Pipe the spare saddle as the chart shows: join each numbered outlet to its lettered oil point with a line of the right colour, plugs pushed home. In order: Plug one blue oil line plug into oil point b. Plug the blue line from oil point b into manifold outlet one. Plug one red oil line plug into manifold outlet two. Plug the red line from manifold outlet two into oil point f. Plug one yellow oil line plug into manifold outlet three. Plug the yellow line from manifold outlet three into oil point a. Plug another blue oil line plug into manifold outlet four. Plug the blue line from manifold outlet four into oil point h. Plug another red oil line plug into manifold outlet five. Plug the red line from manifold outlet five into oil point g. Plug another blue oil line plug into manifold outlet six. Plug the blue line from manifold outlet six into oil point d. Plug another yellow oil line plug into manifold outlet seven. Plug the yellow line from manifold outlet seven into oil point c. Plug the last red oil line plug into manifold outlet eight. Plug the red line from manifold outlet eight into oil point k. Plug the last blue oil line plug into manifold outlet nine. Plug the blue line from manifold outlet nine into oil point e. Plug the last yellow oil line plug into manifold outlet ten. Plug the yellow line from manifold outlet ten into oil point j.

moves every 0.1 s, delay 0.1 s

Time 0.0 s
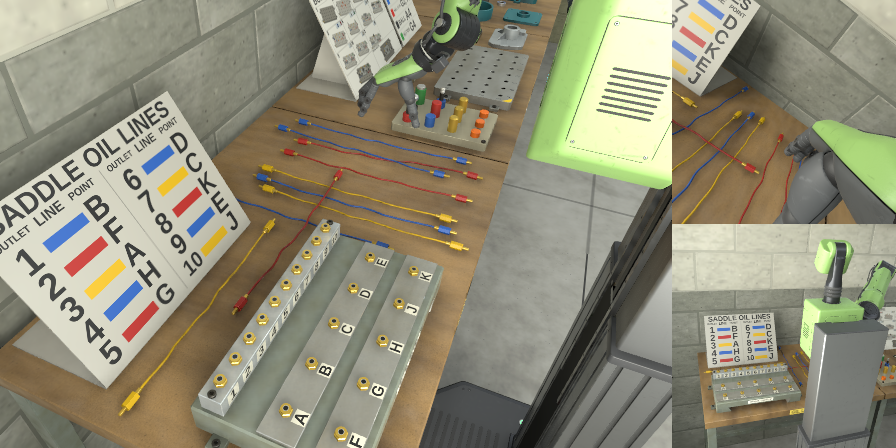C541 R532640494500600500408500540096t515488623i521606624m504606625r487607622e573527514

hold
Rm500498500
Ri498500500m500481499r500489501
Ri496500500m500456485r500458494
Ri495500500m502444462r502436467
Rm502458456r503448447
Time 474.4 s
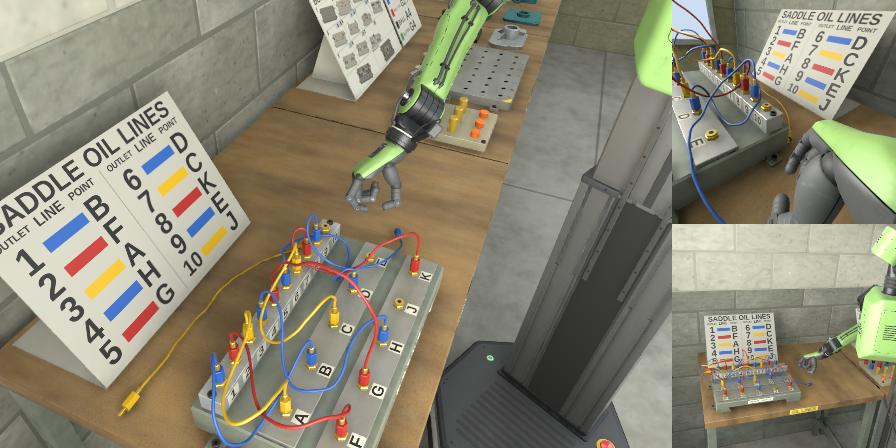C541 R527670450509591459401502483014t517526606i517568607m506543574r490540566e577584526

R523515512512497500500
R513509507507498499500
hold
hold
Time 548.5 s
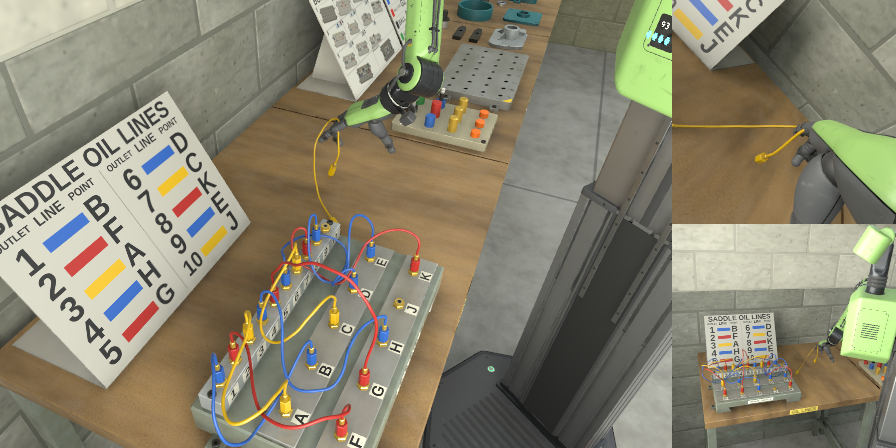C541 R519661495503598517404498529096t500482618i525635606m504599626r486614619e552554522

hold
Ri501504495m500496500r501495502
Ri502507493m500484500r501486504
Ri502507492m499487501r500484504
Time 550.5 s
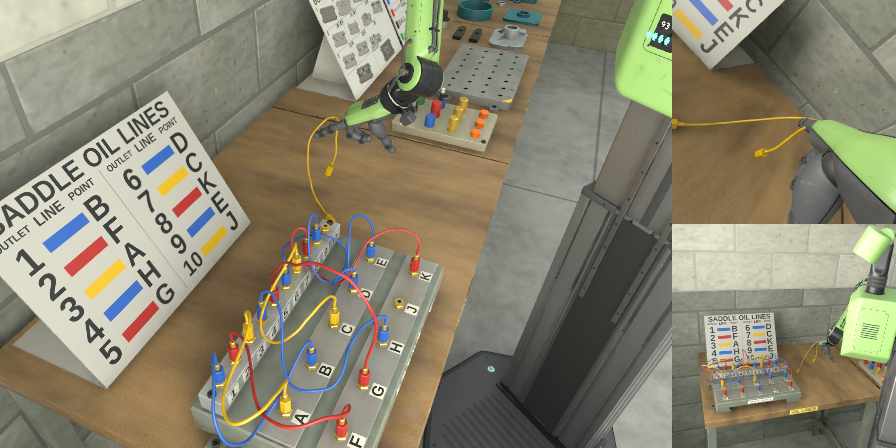C541 R519661495503598517404498529092t500482618i527645595m506532592r490535603e552554522

Rm500497491r501492489
Rm500500493r502493488
Rm500501495r501494489
Rm500502495r501497491
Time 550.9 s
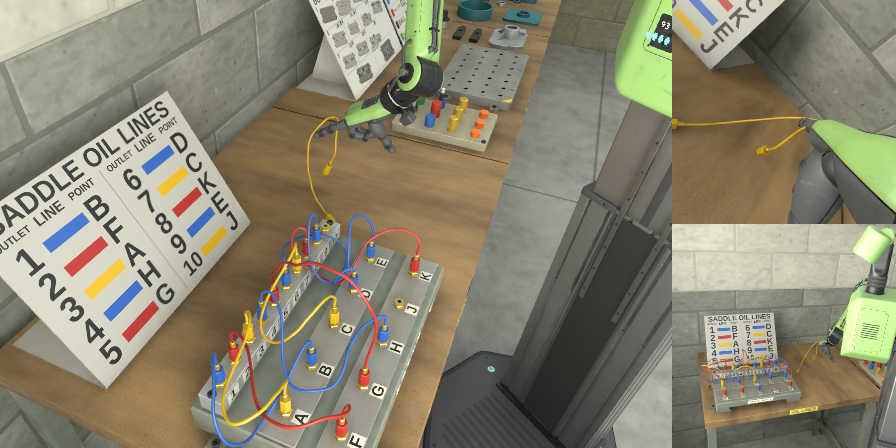C541 R519661495503598517404498529090t500482618i527645595m505529580r492525589e552554522

Rm500502495r500499493
Rm500502496r500500495
Rm500502496r500501495
Rm500503496r500501495
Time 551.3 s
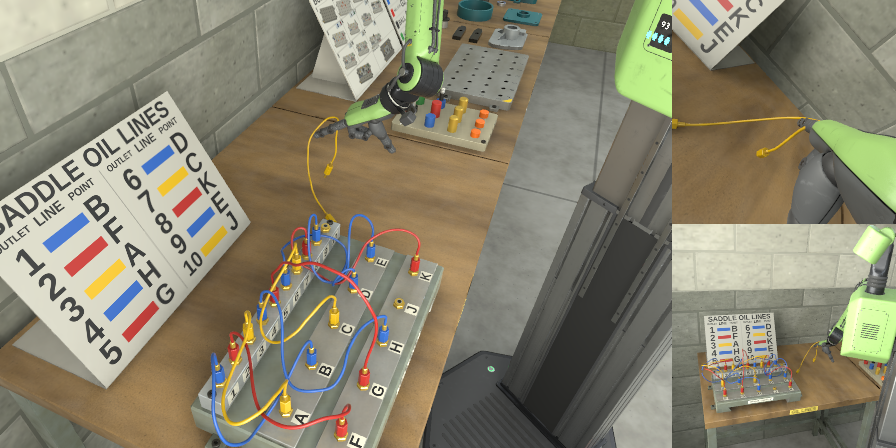C541 R519661495503598517404498529092t500482618i527645595m505532574r492524580e552554522

Rm500503496r500502496
Rm500503496r500502496
Rm500503497r500502496
Rm500503497r500502496
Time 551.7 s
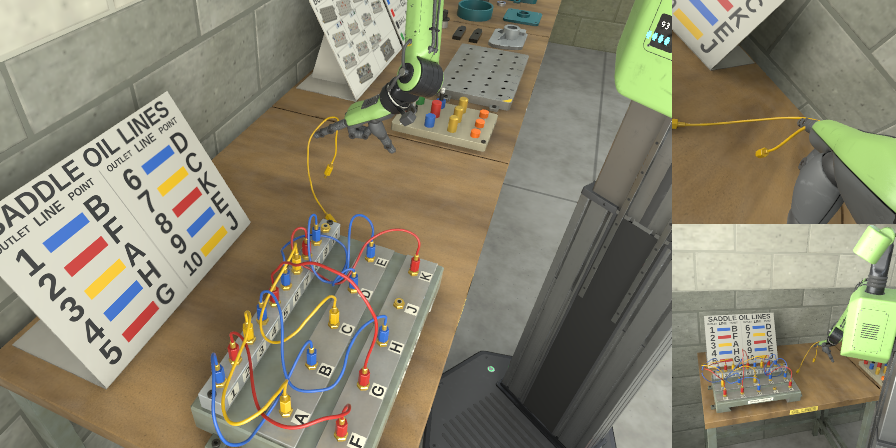C541 R519661495503598517404498529093t500482618i527645595m505535569r492526574e552554522

Rm500503497r500502496
Rm500503497r499502496
Rr499502496
Rr499502496
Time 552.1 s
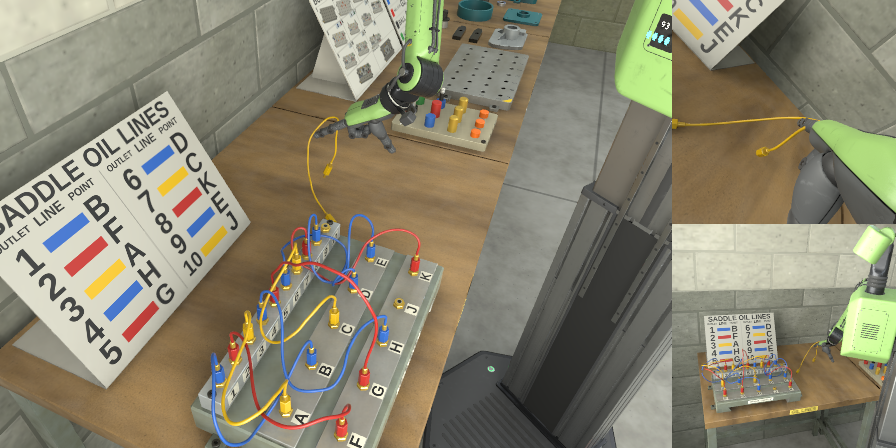C541 R519661495503598517404498529095t500482618i527645595m505539565r491528569e552554522

Rr500503496
Rr500503497
Rr500503497
Ri500499501m500499502r500502500
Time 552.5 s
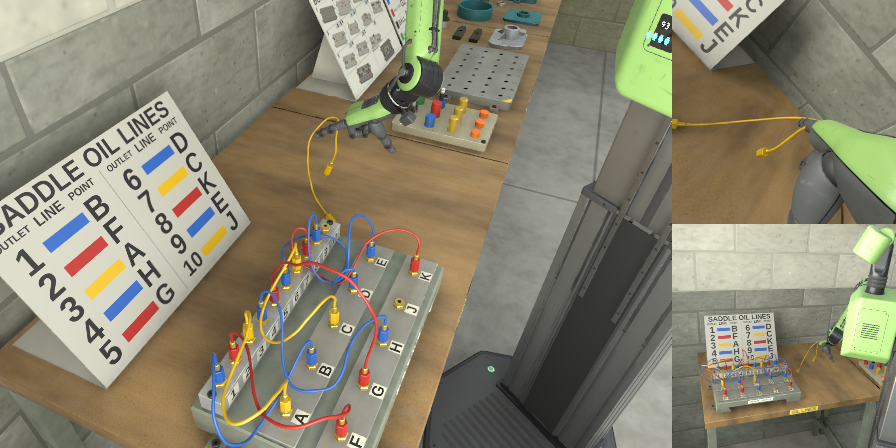C541 R519661495503598517404498529096t500482618i527645595m505540564r491532564e552554522

Ri498489512m500501509r500501510
Ri497492509m501501509r500501509
Ri496488511m500501509r498502510
Ri498487510m500502509r498503510
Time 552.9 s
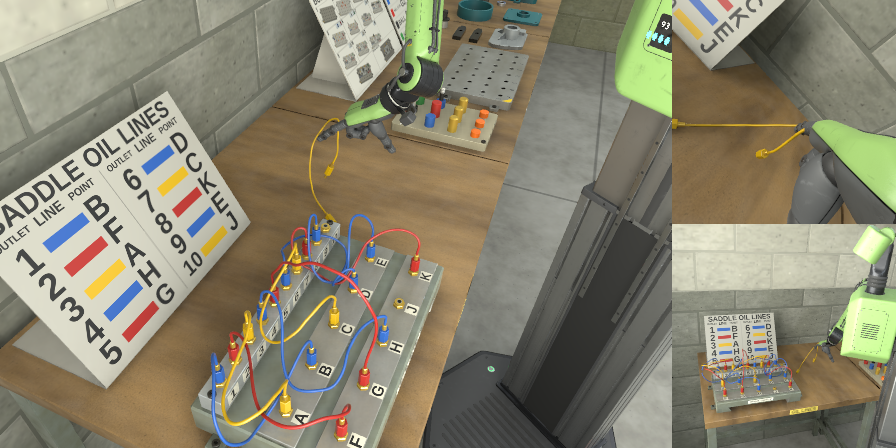C541 R519661495503598517404498529092t500482618i525637604m506540572r491534572e552554522

Ri501486510m499503509r498503510
Ri504485509m500504509r499504510
Ri505485508m500504509r500505510
Ri503484507m500505509r500506510
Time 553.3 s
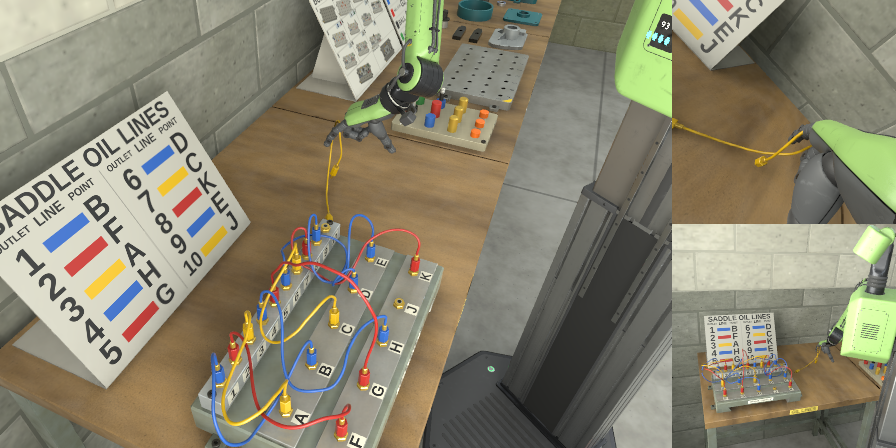C541 R519661495503598517404498529084t500482618i526619617m505543583r488537584e552554522

Ri500484505m500506509r500507509
Ri498484504m500507509r500508509
Ri498484503m499507509r500509509
Ri498484502m500508508r500509508
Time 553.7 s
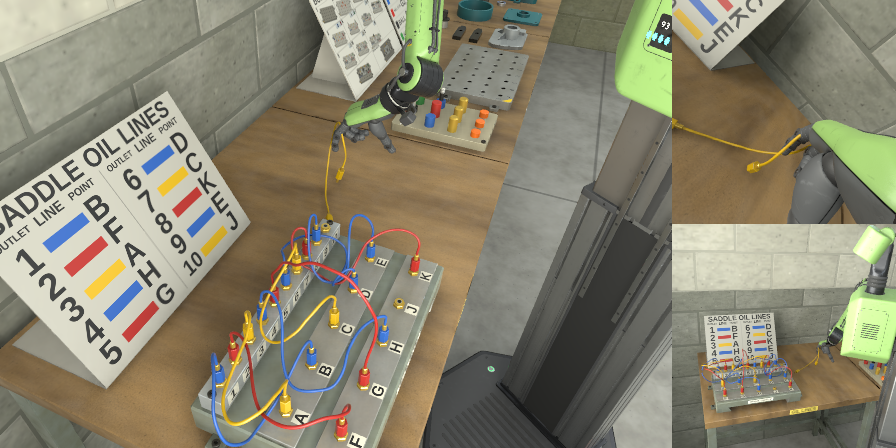C541 R519661495503598517404498529078t500482618i527599624m505551595r489546596e552554522

Ri498484501m500509508r500510508
Ri498484500m500510508r500511507
Ri498484499m500510507r500511507
Ri498484498m500511506r500512506
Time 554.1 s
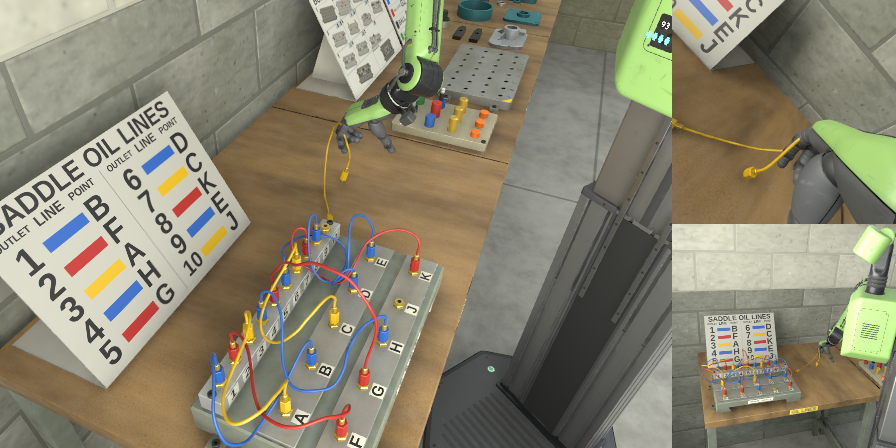C541 R519661495503598517404498529073t500482618i524579625m505562606r489559606e552554522

Ri498485497m500512506r500513505
Ri498485496m500512505r500513504
Ri499485495m500513504r500512503
Ri499486494m500514503r500509503
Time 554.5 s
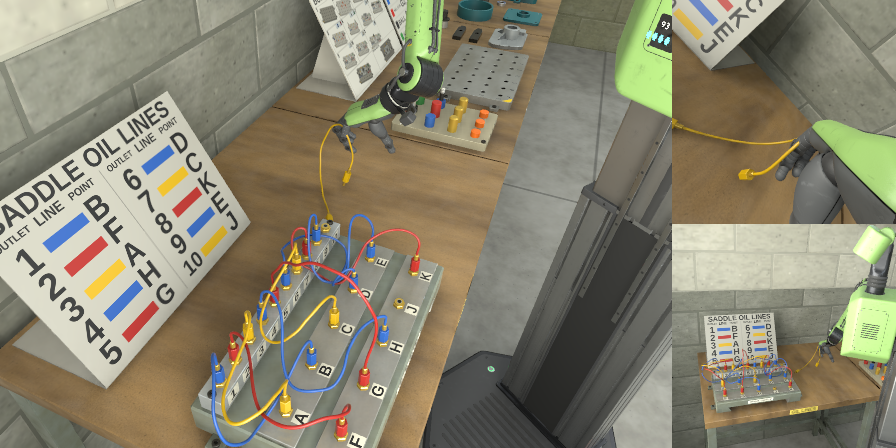C541 R519661495503598517404498529071t500482618i522560621m505576613r489574613e552554522

Ri499486493m500514503r500507503
Ri498487492m500514502r500505503
Ri499488491m500515501r500505502
Ri498489491m500515500r500505502
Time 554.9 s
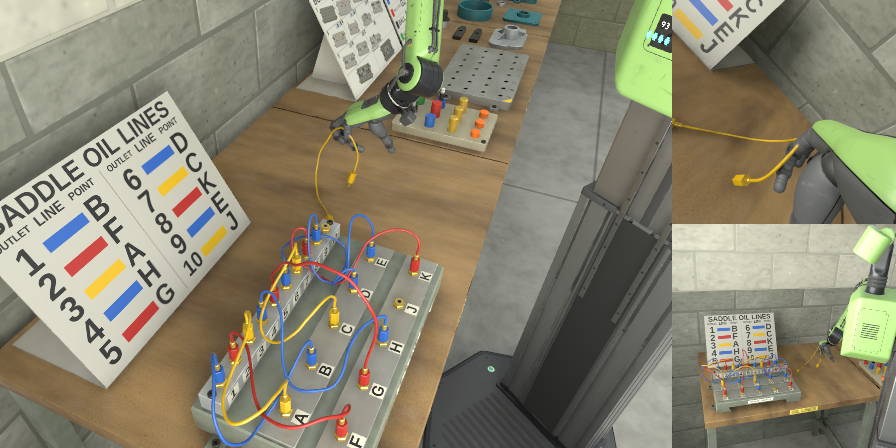C541 R519661495503598517404498529071t500482618i521542612m505593617r489584616e552554522

Ri497493492m500515499r500505502
Ri500495494m500515497r500504502
Ri500498495m499513498r500504502
Ri501498495m499510499r500504502
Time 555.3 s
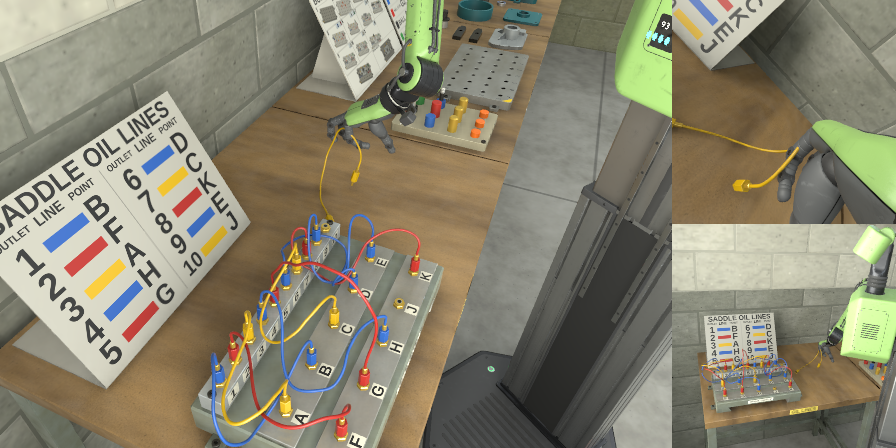C541 R519661495503598517404498529076t500482618i519533603m505613615r488590619e552554522

Ri500499495m500507500r499505501
Ri500499495m500506500r499505501
Rm500506500r500505501
Rm500506500r500505501
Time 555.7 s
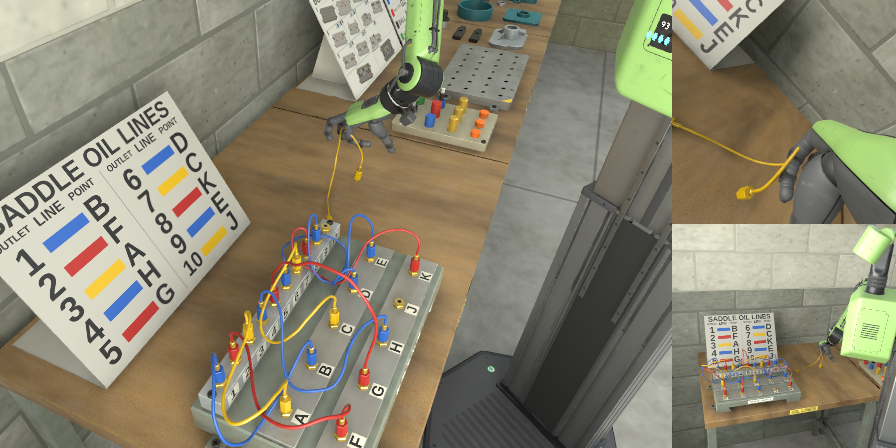C541 R519661495503598517404498529080t500482618i519531596m505623615r488596621e552554522

Rm500506499r500505501
Rm500506499r500505500
Rm500506499r500505500
Rm500505499r500505500
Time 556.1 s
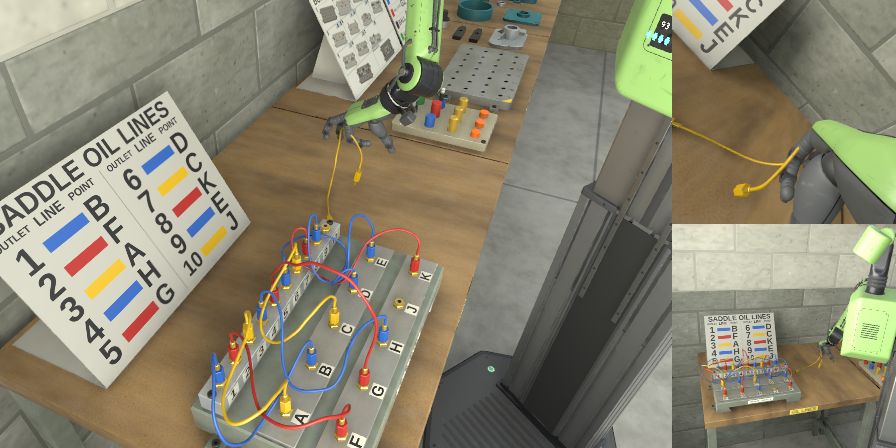C541 R519661495503598517404498529084t500482618i519531595m504631614r488602622e552554522

Rm500505498
Rm500505498
Rm500505498
Rm500504498
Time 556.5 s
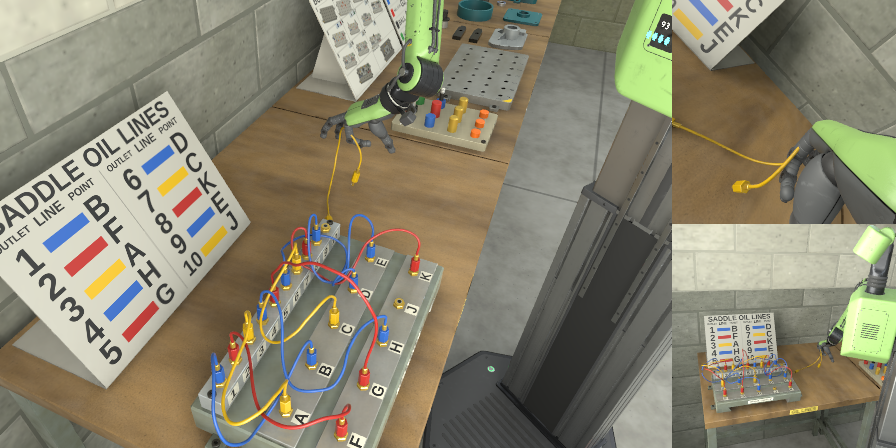C541 R519661495503598517404498529087t500482618i519531595m504637612r488607622e552554522

Rm500504498
Rm500504498
Rm500504499
Rm500504498
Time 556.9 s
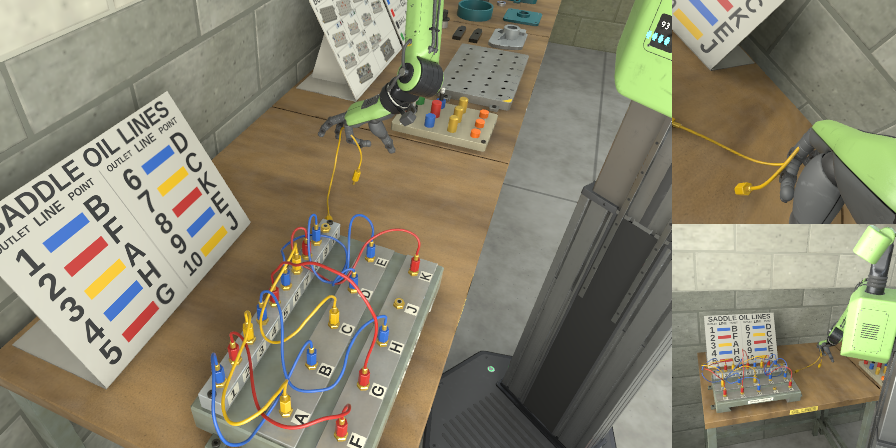C541 R519661495503598517404498529090t500482618i519531595m504643609r488607622e552554522

Rm500504498
Rm500505497
Rm500504497
Rm500505496
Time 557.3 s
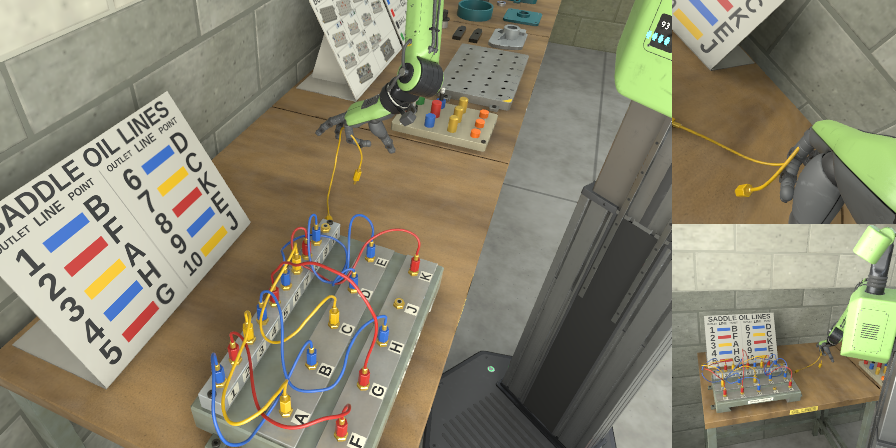C541 R519661495503598517404498529093t500482618i519531595m504649606r488607622e552554522

Rm500504496
hold
hold
Ri500502505m500492507r500495500
